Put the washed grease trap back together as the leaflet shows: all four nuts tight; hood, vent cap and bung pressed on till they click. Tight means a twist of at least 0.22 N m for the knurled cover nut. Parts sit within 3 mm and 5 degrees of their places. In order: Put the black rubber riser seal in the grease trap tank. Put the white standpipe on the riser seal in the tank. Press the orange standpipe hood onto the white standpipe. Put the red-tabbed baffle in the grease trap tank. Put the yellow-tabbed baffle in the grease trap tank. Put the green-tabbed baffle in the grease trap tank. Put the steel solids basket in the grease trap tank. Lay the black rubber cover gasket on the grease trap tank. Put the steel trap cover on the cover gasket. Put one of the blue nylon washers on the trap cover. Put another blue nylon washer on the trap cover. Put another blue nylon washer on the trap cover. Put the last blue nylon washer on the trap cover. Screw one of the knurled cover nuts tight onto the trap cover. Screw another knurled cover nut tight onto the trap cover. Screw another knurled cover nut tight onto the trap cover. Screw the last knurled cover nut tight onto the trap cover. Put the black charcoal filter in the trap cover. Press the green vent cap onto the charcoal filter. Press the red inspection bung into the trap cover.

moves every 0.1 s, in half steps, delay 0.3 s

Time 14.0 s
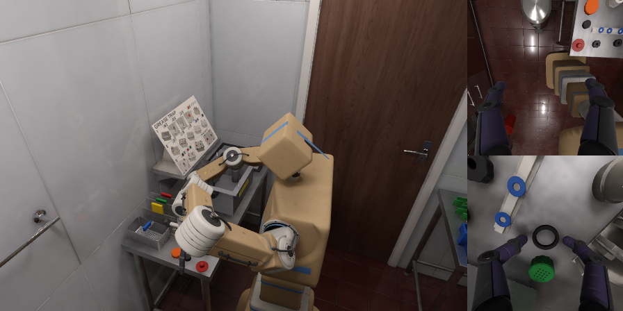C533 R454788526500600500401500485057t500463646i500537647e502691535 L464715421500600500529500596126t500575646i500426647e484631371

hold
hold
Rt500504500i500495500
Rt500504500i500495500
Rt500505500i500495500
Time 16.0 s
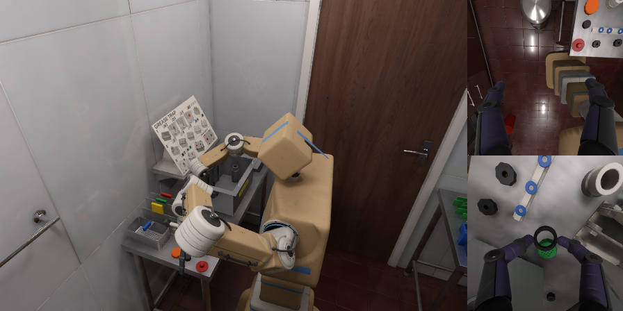C533 R458767528499600500401499489038t500473646i500527646e505675549 L464715421500600500529500596126t500575646i500426647e484631371

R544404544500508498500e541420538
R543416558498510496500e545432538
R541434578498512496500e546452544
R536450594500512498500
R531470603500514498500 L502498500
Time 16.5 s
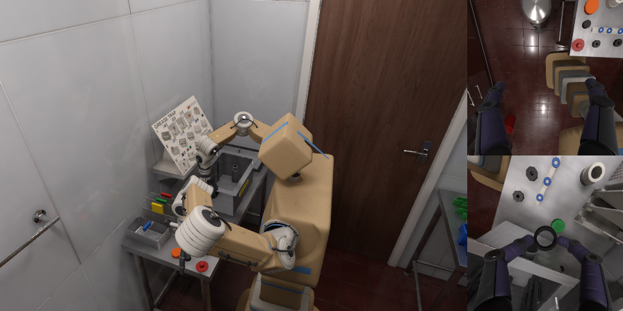C533 R469741540499600500400499496037t500473646i500527646e515655562 L464715421500600500529500596126t500575646i500426647e484631371

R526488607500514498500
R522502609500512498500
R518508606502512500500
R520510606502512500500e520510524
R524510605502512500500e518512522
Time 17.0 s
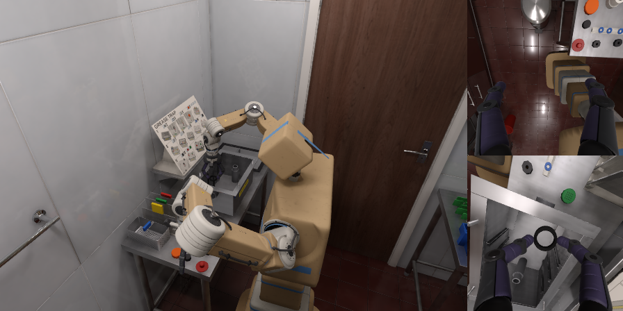C533 R475736568500600499400500507037t500473646i500527646e527652575 L464715421500600500529500596126t500575646i500426647e484631371

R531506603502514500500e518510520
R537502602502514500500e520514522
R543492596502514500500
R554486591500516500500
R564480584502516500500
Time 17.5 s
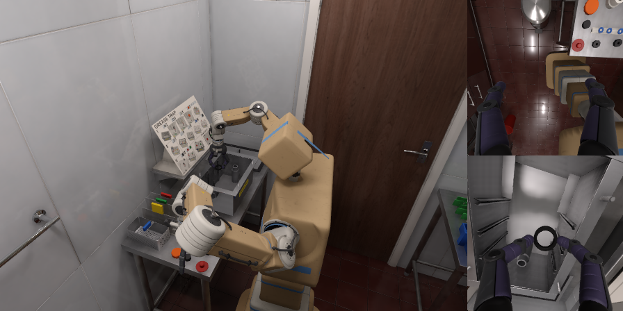C533 R482739595500600500402500519037t500473646i500527646e534655582 L464715421500600500529500596126t500575646i500426647e484631371

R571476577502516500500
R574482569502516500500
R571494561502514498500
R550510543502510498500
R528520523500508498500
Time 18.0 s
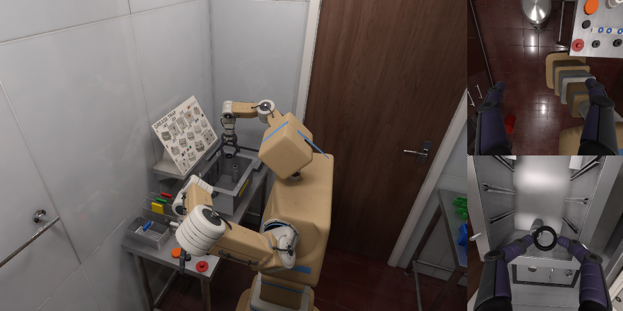C533 R498735615499600499405499532037t500473646i500527646e545656589 L464715421500600500529500596126t500575646i500426647e484631371

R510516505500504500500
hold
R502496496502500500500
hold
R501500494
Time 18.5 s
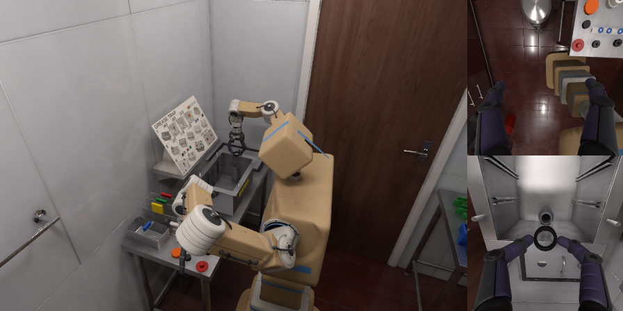C533 R504739622500600499407500538037t500473646i500527646e549658592 L464715422500600500529500596126t500575646i500426647e484631371

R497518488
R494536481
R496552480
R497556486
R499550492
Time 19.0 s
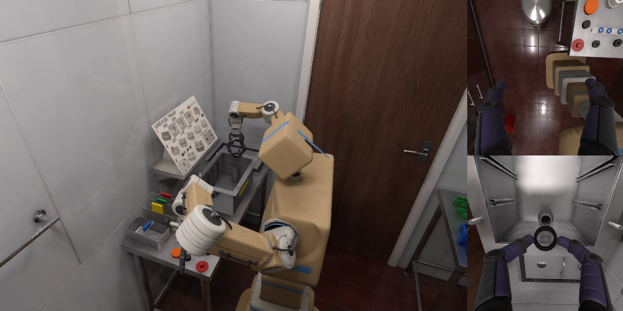C533 R504743620500600500407500537037t500473646i500527646e549660592 L464715421500600500529500596126t500575646i500426647e484631371

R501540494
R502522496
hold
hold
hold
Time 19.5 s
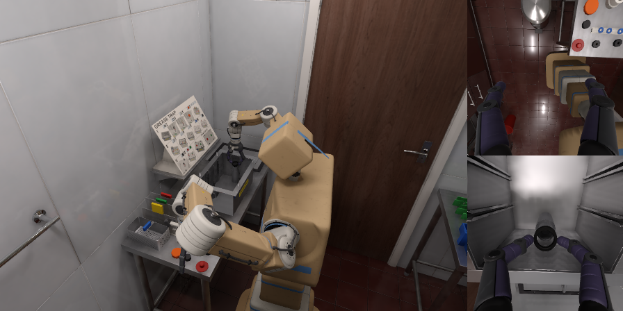C533 R503755618500600500407500537037t500473646i500527646e548667594 L464715422500600500529500596126t500575646i500426647e484631371

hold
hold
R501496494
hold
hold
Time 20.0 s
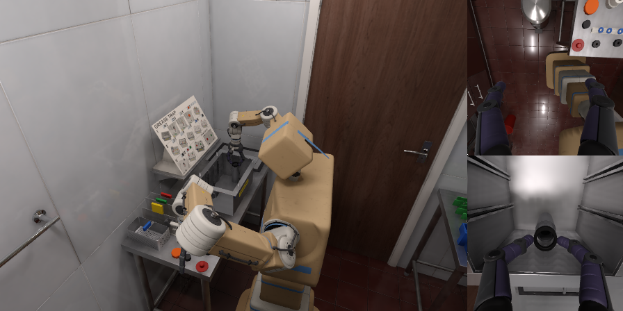C533 R503755619500600500407500537037t500473646i500527646e548667594 L464715421500600500529500596126t500575646i500426647e484631371

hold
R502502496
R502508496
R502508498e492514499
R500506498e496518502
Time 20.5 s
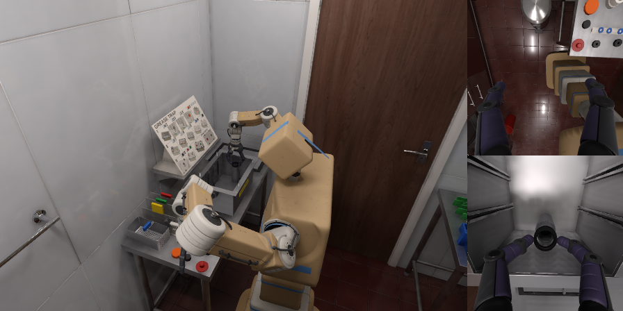C533 R503755618500600500407500537037t500473646i500527646e548667594 L464715421500600500529500596126t500575646i500426647e484631371

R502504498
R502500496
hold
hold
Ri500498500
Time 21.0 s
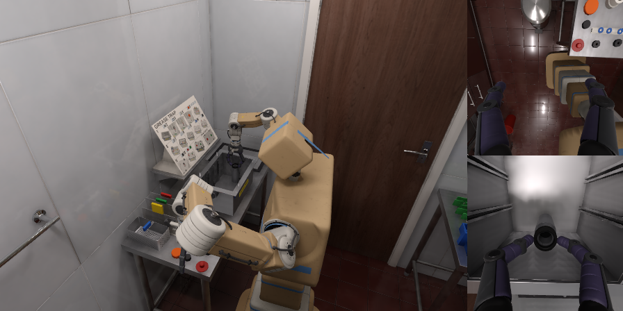C533 R503758618500600500407500538037t500473646i500527646e548670594 L464715422500600500529500596126t500575646i500426647e484631371

Rt500501500i500499500
Rt500499500i500501500
R502494498t500496500i500503500
Rt500495500i500505500
Ri500504500
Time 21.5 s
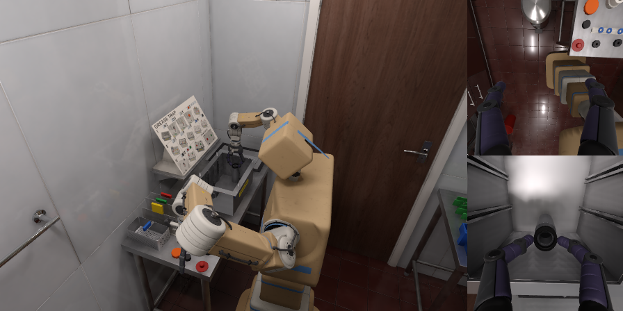C533 R503758618500600500407500538038t500473646i500528646e548669594 L464715421500600500529500596126t500575646i500426647e484631371

Rt500497500
hold
hold
hold
R502494496
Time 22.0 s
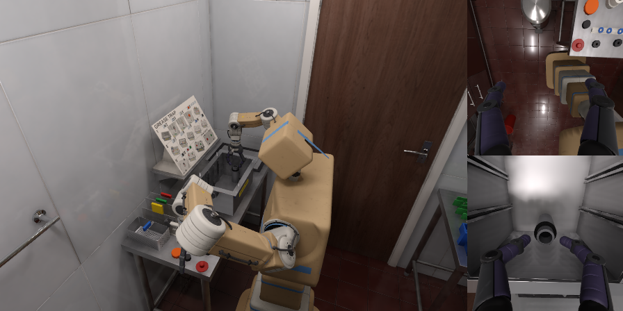C533 R503757618500600500407500537048t500467646i500532646e548669594 L464715421500600500529500596126t500575646i500426647e484631371

R502484496
R502472496t500499500
R502470496
R500474496
Ri500501500
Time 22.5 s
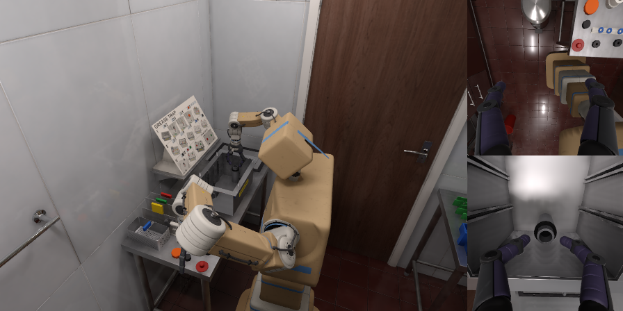C533 R503755618500600500407500538049t500467646i500532646e549668594 L464715422500600500529500596126t500575646i500426647e484631371

R502492498
R502496498
hold
R503494494
R501488484
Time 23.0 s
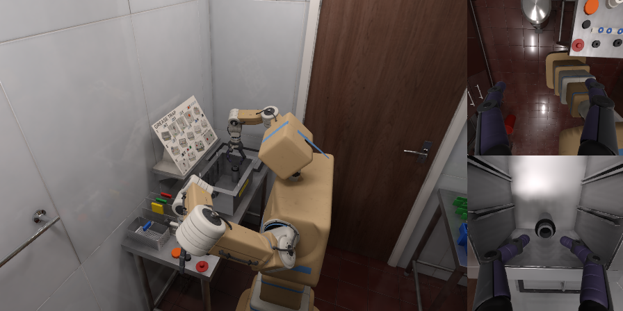C533 R503752618500600500407500537050t500466646i500533646e549667594 L464715422500600500529500596126t500575646i500426647e484631371

R497484470
R487490443
R483494420
R500474414e516484501
R523448420e530464501
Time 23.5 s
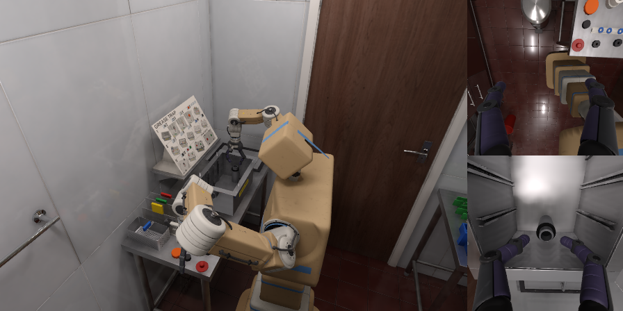C533 R501750612500600500407500537050t500466646i500533646e550666594 L464715422500600500529500596126t500575646i500426647e484631371

R537432425e536456499
R538434433e533452495
R531448449e523458492
R523464466e513472493
R512480483e503486494
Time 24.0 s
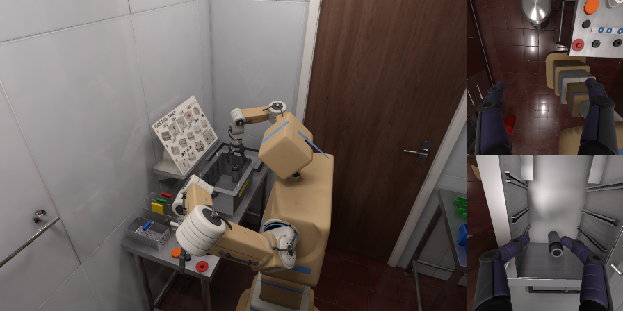C533 R507737591499600501407499537050t500466646i500533646e558658595 L464715421500600500529500596126t500575646i500426647e484631371

R505492492
hold
hold
B500500501
B500501511
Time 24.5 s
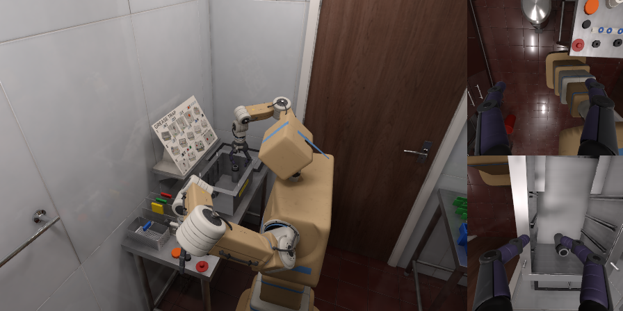C533 R508734588500600500407500538050t500466646i500533646e560654594 L464715421500600500529500596126t500575646i500426647e484632371

B500501527
B500502545
B500502557
B501502562
B501502559
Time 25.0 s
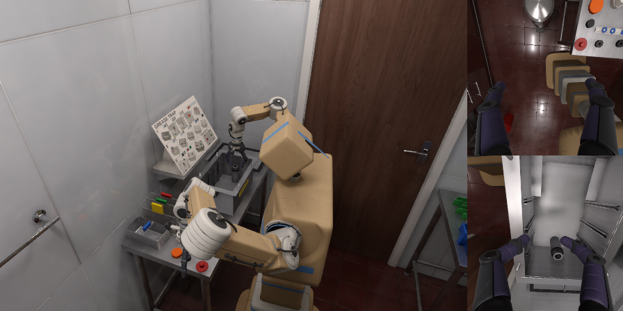C533 R499735584500600500405500531050t500466646i500533646e550654593 L467715414500600500522500598126t500575646i500426647e490632365

B500502549
B500502533
hold
hold
hold
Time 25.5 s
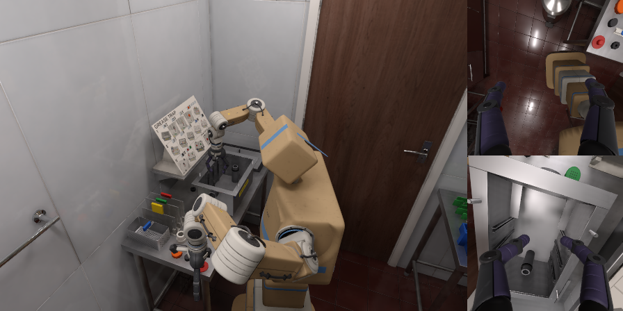C533 R477734570500600500401500513050t500466646i500533646e526654588 L476715397500600500504500600126t500575646i500426647e508632353

hold
hold
hold
R492488477500494500500t500498500i500503500
R478484454500488500500
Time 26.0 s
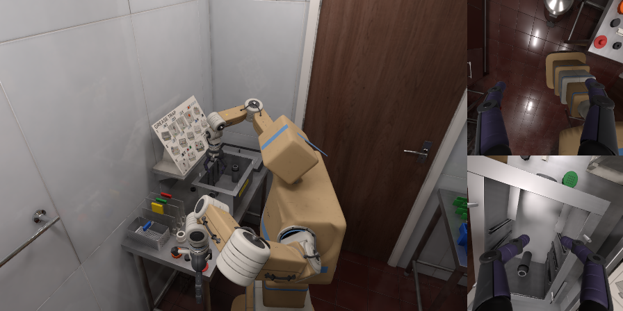C533 R476734569500600500401500512050t500466646i500533646e525654588 L476715397500600500503500600126t500575646i500426647e508631353

R464498430500482500500
R456516414500478500500
R453526403500478500500
R453530401500478502500e428498433
R459534400498478502500
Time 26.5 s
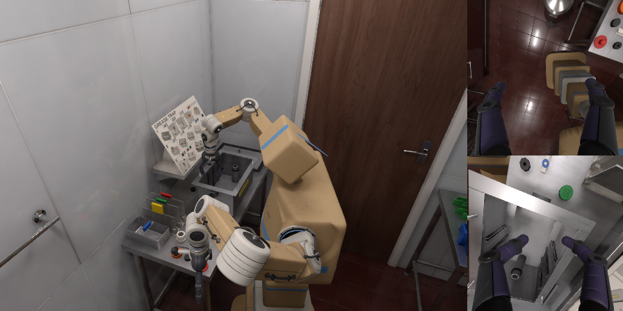C533 R469735557500600501400500501054t500465646i500535646e515651580 L476715397500600500503500600126t500575646i500426647e508631353

R465534402498478502500
R473540405498478502500
R475548405500478502500
R472560413500478502500
R467568423498478502500
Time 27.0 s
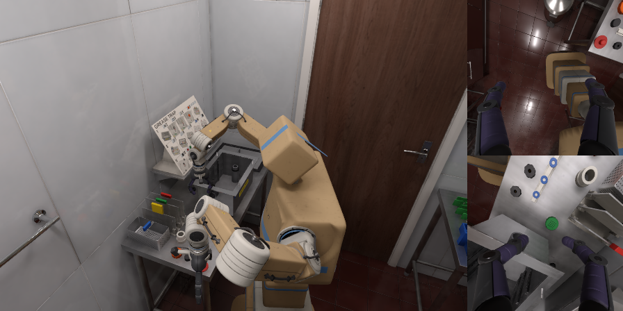C533 R458746529500600500402501479055t500465646i500536646e498654562 L476715397500600500503500600126t500575646i500426647e508631353

R468574435498480502500e460548428
R475576449500484502500
R483564468500488502500
R493546487
R498522498
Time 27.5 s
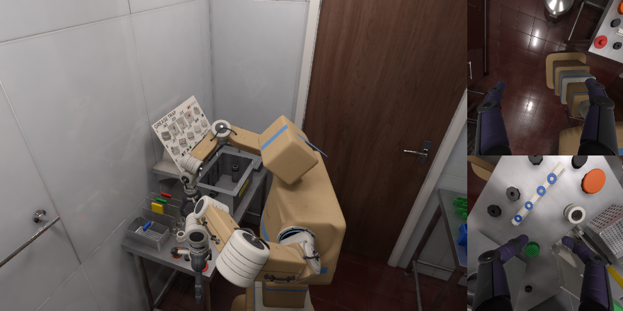C533 R451763512501600501407501463055t500465646i500536646e486665543 L476715396500600500503500600126t500575646i500426647e508631353

R502506502
hold
hold
R502498502
hold
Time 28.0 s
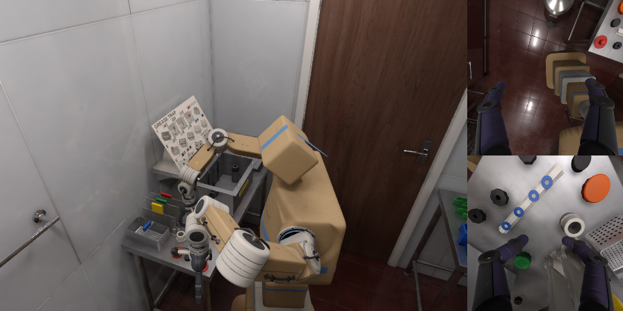C533 R449769510500600500408500461055t500465646i500536646e485670540 L476715396500600500503500600126t500575646i500426647e508631353

R496492502500496500500
R486480503500492500500
R473486491500486500500e494508475
R462506474500478500500
R457512464500472500500
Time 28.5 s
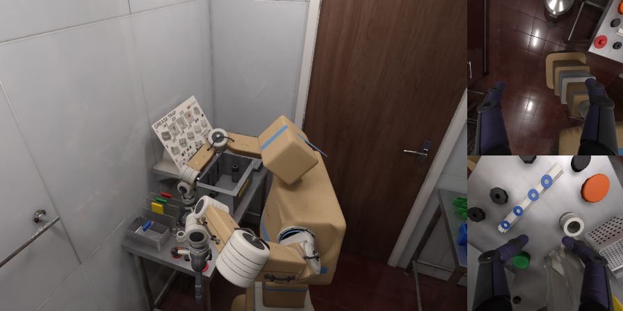C533 R448768510500600500409500459055t500465646i500536646e484669540 L476715396500600500503500600126t500575646i500426647e508631353

R457494464500474502500
R469488471500478502500e495522441
R483498484500486502500e500526462
R496508498e500524482
R500506502500498502500
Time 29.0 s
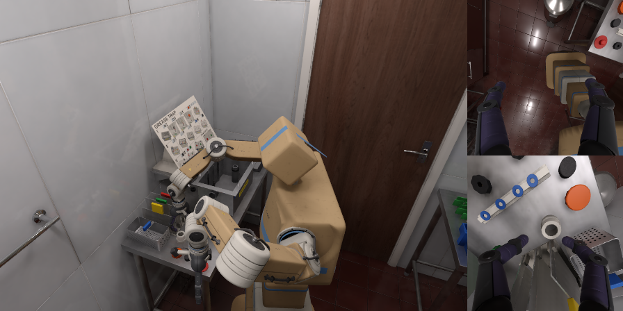C533 R437768502500600500420500440055t500465646i500536646e483675525 L476715396500600500503500600126t500575646i500426647e508632353

hold
hold
hold
hold
hold
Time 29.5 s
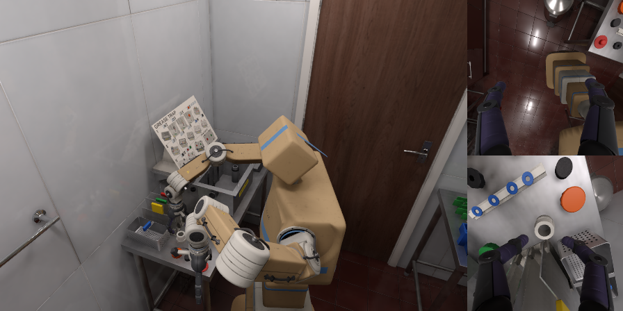C533 R436770501500600500421500438055t500465646i500536646e483677523 L476715396500600500503500600126t500575646i500426647e508632353

R506500505
R507500507
hold
hold
hold
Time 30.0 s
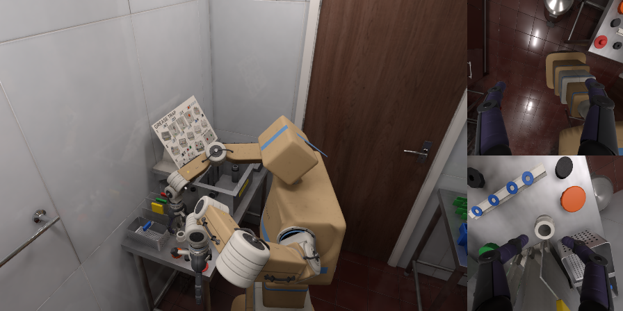C533 R436770502500600500421500438055t500465646i500536646e483677524 L476715396500600500503500600126t500575646i500426647e508632353

R502516500
R502536500
R504546500
R504542500500500500500
R506534501
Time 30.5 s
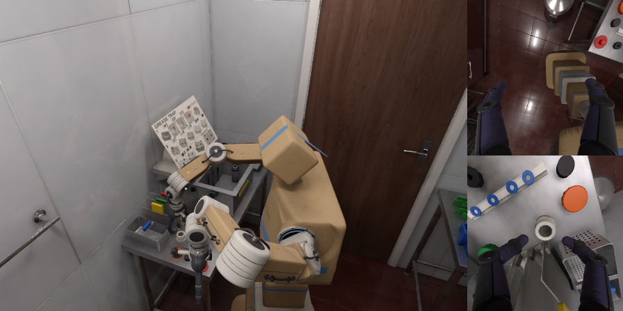C533 R436774502500600500421500438055t500465646i500536646e483680523 L476715396500600500503500600126t500575646i500426647e508632353

R504524500
R504512502
hold
hold
R504498502t500504500i500495500
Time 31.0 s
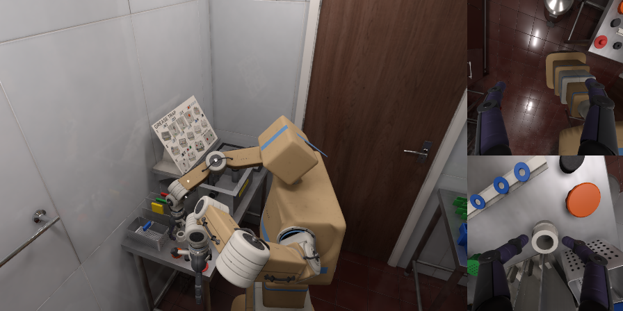C533 R436782502500600500421500438055t500465646i500536646e483687520 L476715396500600500503500600126t500575646i500426647e508632353

hold
Rt500504500
Rt500504500i500496500
Rt500504500i500496500
Rt500504500i500496500
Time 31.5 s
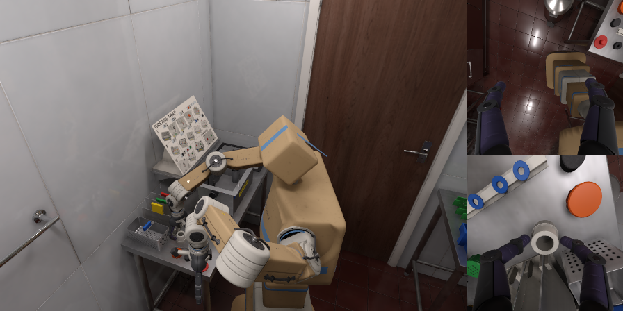C533 R436782502500600500421500438047t500468646i500532646e483687520 L476715396500600500503500600126t500575646i500426647e508632353

Rt500504500i500496500
Rt500501500i500496500
Rt500506499i500491498
Rt500513496i500480494
Rt500520493i500472489
